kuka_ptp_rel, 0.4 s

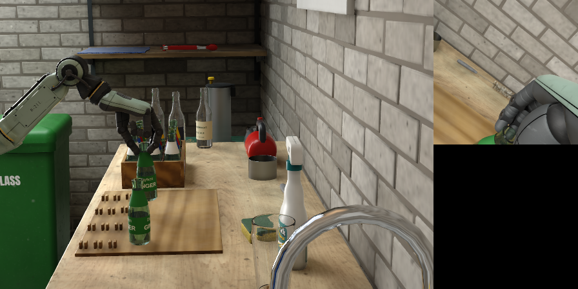R joints 73 7 125 0 -84 0, 257 -503 1087, 6 -19 -98, 30 -93 20, 17, tips 20 37 148, 31 73 149, 8 73 150, -14 49 72. Torso joints 770. Base. Camera -1303 -1178 1466, 93 29 -22, 29 -96 -1

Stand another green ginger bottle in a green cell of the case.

PTP_REL {A1 -9.97, A2 5.39, A3 3.17, A4 -3.92, A5 -7.99, A6 3.96}
GRIP(1.0)
SET_thumb({thumb_x 0.9, thumb_y 4.6, thumb_z -1.5})
SET_index({index_x 0.0, index_y -1.8, index_z -0.1})
SET_middle({middle_x -0.4, middle_y -1.8, middle_z -0.1})
SET_ring({ring_x 0.0, ring_y 0.9, ring_z -2.8})
